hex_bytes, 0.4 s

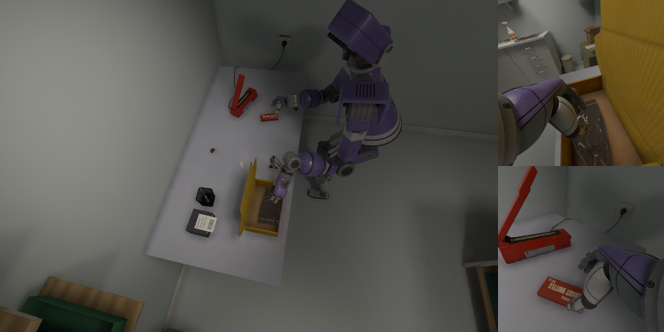R 78 1136 996, -41 91 -2, -6 0 100, 68, tips 15 5 125, 24 89 126, 6 88 125, -10 40 66. L 30 1090 397, -36 93 4, 10 -1 100, 29, tips 15 -25 124, 24 -69 125, 6 -69 125, -10 -40 66. Base. Camera 1972, -7 89 46, 100 8 0

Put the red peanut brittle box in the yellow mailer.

81F802A328008008005137FF8098008007F28008007ED7FC800800800800800800800800800B0A800800800800800800800800800800800800800800800
